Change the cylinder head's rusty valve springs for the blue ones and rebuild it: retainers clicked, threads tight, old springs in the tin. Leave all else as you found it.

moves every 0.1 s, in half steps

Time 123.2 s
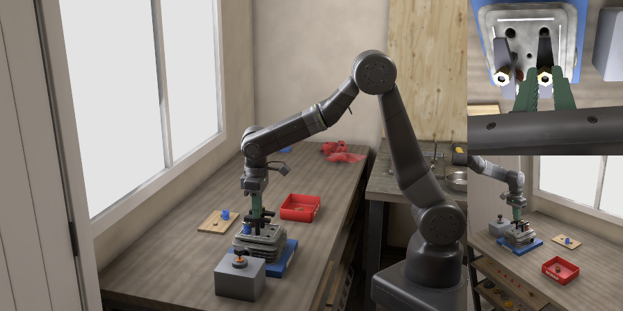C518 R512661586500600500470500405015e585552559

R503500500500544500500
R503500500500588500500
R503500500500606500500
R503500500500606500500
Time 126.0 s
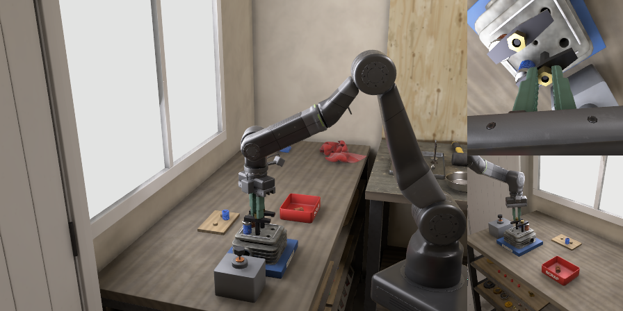C518 R512661586500600500555500416015e585552559

R503500500500606500500
R503500500500598500511
R503500500500562500500
hold
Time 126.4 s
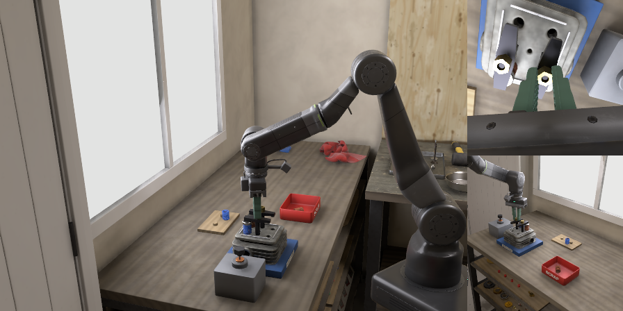C518 R512661586500600500502500400015e585552559

R503500500500504500500
hold
hold
R503498500501492501500
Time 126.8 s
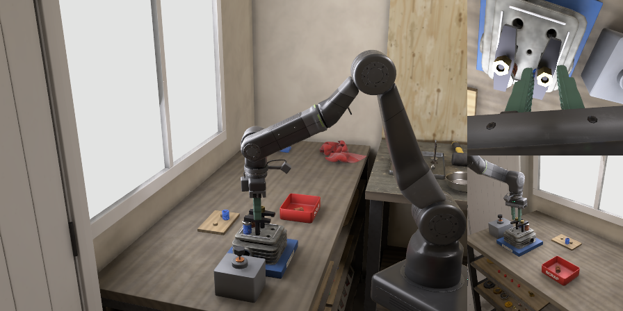C518 R512662586500600500501500400026e585552559

R503498500501454501500
R503498500500414500500
R501498501500396500500
R501498501500394500500
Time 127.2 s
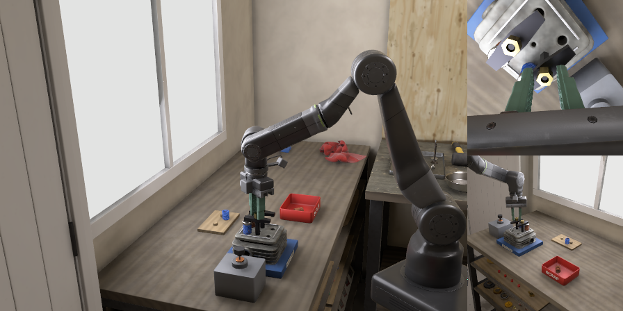C518 R512661586500600500559500419026e585552559

R503498500500394500500
R503498500500392500500
R503498500500392500500
R503498500500392500500
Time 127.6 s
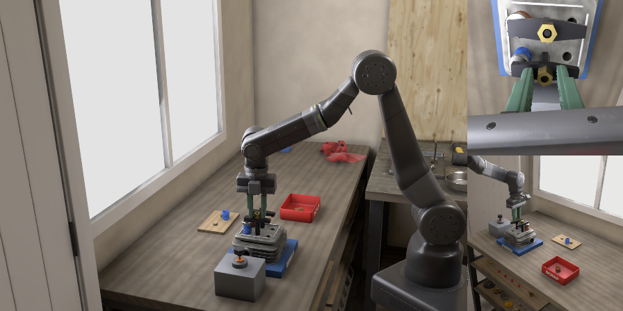C518 R512661586500600500599500487026e585552559

R503498500500392500500
R503498500500394500500
R503498500500394500500
R503498500500392500500
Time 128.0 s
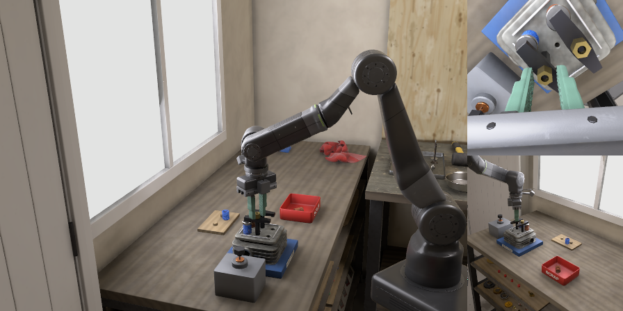C518 R512661586500600500578500562026e585552559

R501500501500392500500
R501500501500392500500
R503498500500392500500
R503498500500392500500
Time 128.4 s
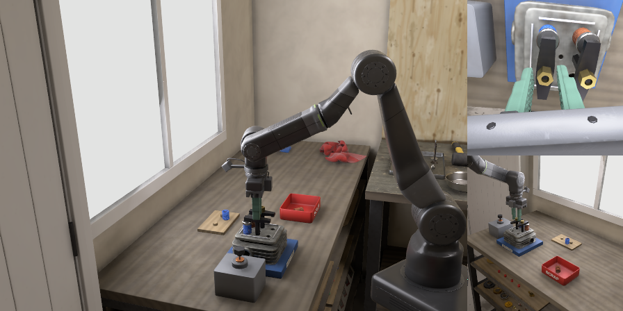C518 R512661586500600500519500598026e585552559

R503498500500394500500
R503498500500394500500
R503498500500392500500
R503498500501392501500
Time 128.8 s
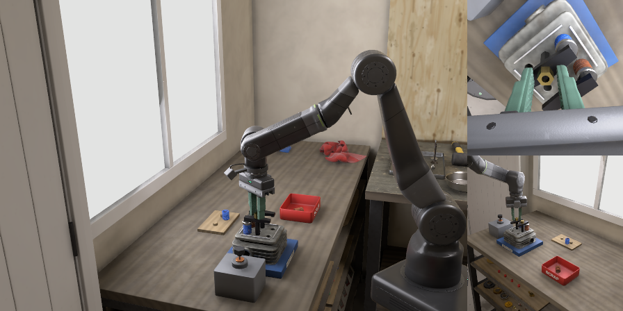C518 R512661586500600500435500576026e585552559

R503500500501392501500
R503500500500392500500
R501498501500394500500
R501498501500394500500
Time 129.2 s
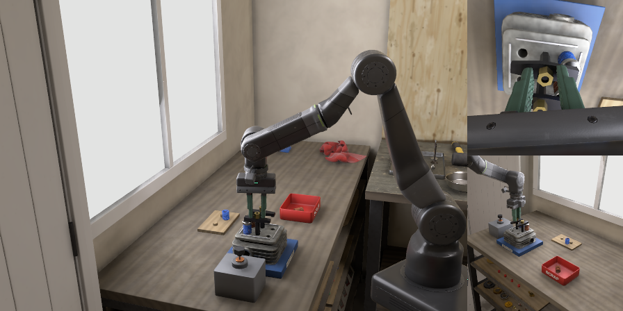C518 R512661586500600500401500515026e585552559

R503498500500392500500
R503498500500400500500
R503498500500438500500
R503498500500478500500
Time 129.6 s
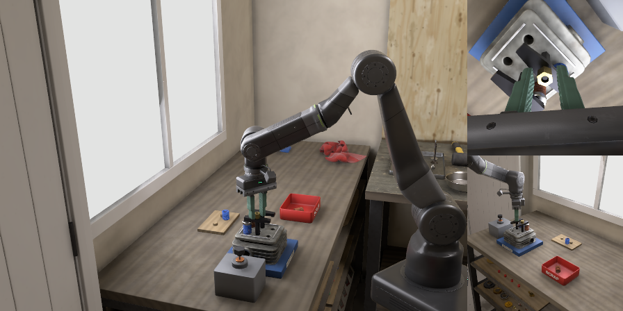C518 R512661586500600500413500451026e585552559

hold
R503500500500500500474
hold
hold
hold
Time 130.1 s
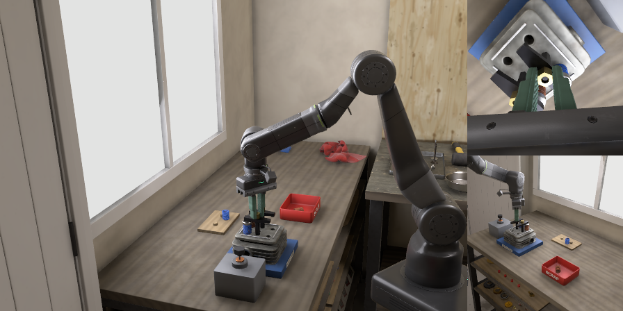C518 R512662586500600500414500450016e585552559

hold
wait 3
R503498500500544503500
R503498500500588503500
R503498500500604500500
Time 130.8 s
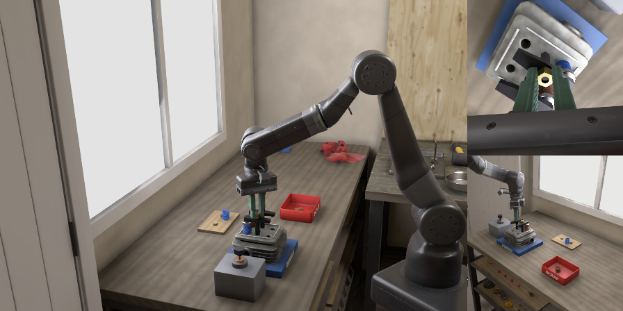C518 R512662586500600500405500470015e585552559

R503498500500606500500
R503498500500606500500
R503498500500606500500
R503498500500606500500
